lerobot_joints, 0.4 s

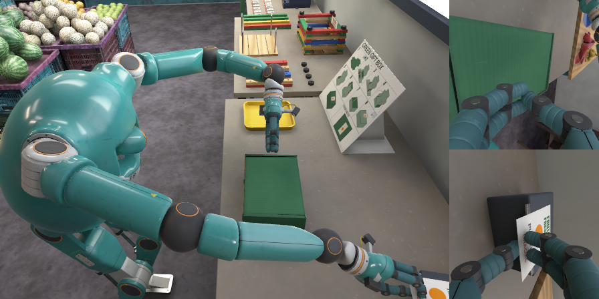R joints 99 42 -89 36 -130 21 -119, 874 -296 78, 87 -7 -49, 48 -6 87, 2, tips 0 -10 146, 12 8 147, -12 10 147. L joints 84 64 -51 91 -60 62 -53, 559 85 158, 2 -77 -64, 1 -64 77, 0, tips 0 5 145, 12 -3 147, -12 -3 146. Torso joints 405. Base. Camera 535 -711 790, -12 77 -63, 99 12 -4
{"right_j1.pos": 99.3, "right_j2.pos": 41.9, "right_j3.pos": -89.3, "right_j4.pos": 36.2, "right_j5.pos": -130.2, "right_j6.pos": 20.9, "right_j7.pos": -118.6, "right_grip.pos": 2, "right_thumb_x.pos": 0.0, "right_thumb_y.pos": -10.2, "right_thumb_z.pos": 145.8, "right_index_x.pos": 11.5, "right_index_y.pos": 8.2, "right_index_z.pos": 147.2, "right_middle_x.pos": -11.5, "right_middle_y.pos": 9.8, "right_middle_z.pos": 147.1, "left_j1.pos": 84.3, "left_j2.pos": 64.1, "left_j3.pos": -50.6, "left_j4.pos": 91.0, "left_j5.pos": -60.2, "left_j6.pos": 61.7, "left_j7.pos": -52.6, "left_grip.pos": 0, "left_thumb_x.pos": 0.0, "left_thumb_y.pos": 5.3, "left_thumb_z.pos": 145.1, "left_index_x.pos": 11.5, "left_index_y.pos": -3.5, "left_index_z.pos": 146.8, "left_middle_x.pos": -11.5, "left_middle_y.pos": -3.5, "left_middle_z.pos": 146.2, "t1.pos": 404.5, "forward.pos": 0.0, "left.pos": 0.0, "turn_left.pos": 0.0}

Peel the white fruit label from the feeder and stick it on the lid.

{"right_j1.pos": 99.2, "right_j2.pos": 41.4, "right_j3.pos": -89.4, "right_j4.pos": 35.2, "right_j5.pos": -129.2, "right_j6.pos": 20.6, "right_j7.pos": -119.7, "right_grip.pos": 0, "right_thumb_x.pos": 0.0, "right_thumb_y.pos": -2.2, "right_thumb_z.pos": 142.5, "right_index_x.pos": 11.5, "right_index_y.pos": 1.5, "right_index_z.pos": 143.8, "right_middle_x.pos": -11.5, "right_middle_y.pos": 2.8, "right_middle_z.pos": 144.0, "left_j1.pos": 84.3, "left_j2.pos": 64.0, "left_j3.pos": -50.6, "left_j4.pos": 91.0, "left_j5.pos": -60.2, "left_j6.pos": 61.7, "left_j7.pos": -52.6, "left_grip.pos": 0, "left_thumb_x.pos": 0.0, "left_thumb_y.pos": 4.1, "left_thumb_z.pos": 144.7, "left_index_x.pos": 11.5, "left_index_y.pos": -1.2, "left_index_z.pos": 145.7, "left_middle_x.pos": -11.5, "left_middle_y.pos": -2.2, "left_middle_z.pos": 145.7, "t1.pos": 404.3, "forward.pos": 0.0, "left.pos": -0.1, "turn_left.pos": 0.0}
